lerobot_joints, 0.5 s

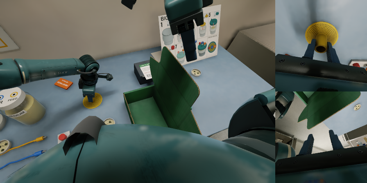R joints 142 37 -115 119 -48 106 3, 297 -207 1246, -17 -40 -90, 92 -39 0, 44. L joints 84 10 -116 70 -96 73 -37, 511 90 887, 4 24 -97, -98 20 1, 31. Torso joints 495. Base. Head -18 54. Camera 99 -23 1414, 56 -18 -80, -31 -95 0
{"right_j1.pos": 141.7, "right_j2.pos": 36.6, "right_j3.pos": -114.5, "right_j4.pos": 119.2, "right_j5.pos": -48.5, "right_j6.pos": 106.5, "right_j7.pos": 3.2, "right_grip.pos": 40, "left_j1.pos": 83.7, "left_j2.pos": 9.6, "left_j3.pos": -116.3, "left_j4.pos": 69.9, "left_j5.pos": -95.6, "left_j6.pos": 73.4, "left_j7.pos": -37.2, "left_grip.pos": 28, "t1.pos": 495.1, "forward.pos": 0.0, "left.pos": 0.0, "turn_left.pos": 0.0, "pan.pos": -18.0, "tilt.pos": 53.6}

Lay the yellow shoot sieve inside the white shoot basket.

{"right_j1.pos": 141.8, "right_j2.pos": 36.8, "right_j3.pos": -114.5, "right_j4.pos": 119.3, "right_j5.pos": -48.5, "right_j6.pos": 106.5, "right_j7.pos": 3.1, "right_grip.pos": 40, "left_j1.pos": 89.3, "left_j2.pos": 14.0, "left_j3.pos": -114.4, "left_j4.pos": 80.5, "left_j5.pos": -93.2, "left_j6.pos": 77.8, "left_j7.pos": -29.0, "left_grip.pos": 0, "t1.pos": 495.1, "forward.pos": -0.2, "left.pos": 0.0, "turn_left.pos": 0.0, "pan.pos": -18.0, "tilt.pos": 53.6}
